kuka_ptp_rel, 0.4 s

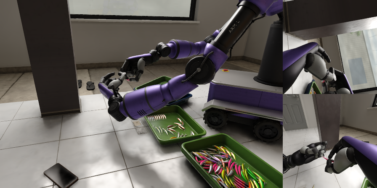R joints 60 -1 -58 74 9 -36 68, 856 278 219, 3 64 -77, 98 11 13, 0, tips 29 65 195, 31 96 198, 11 78 112, -17 74 100, -38 72 91. L joints 50 18 -6 38 139 -71 -12, 908 332 275, 8 -90 42, -98 1 20, 15, tips 30 -53 196, 30 -112 198, 11 -76 130, -17 -70 115, -37 -68 104. Torso joints 15. Camera 237 1314 625, 41 -82 -39, -89 -46 2

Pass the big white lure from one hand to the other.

R: PTP_REL {A1 -2.54, A2 0.79, A3 6.92, A4 3.46, A5 1.55, A6 -0.03, A7 7.92}
R: GRIP(0.4)
L: PTP_REL {A1 0.85, A2 -3.22, A3 -0.19, A4 -3.21, A5 -0.44, A6 0.43, A7 -3.10}
L: GRIP(14.7)
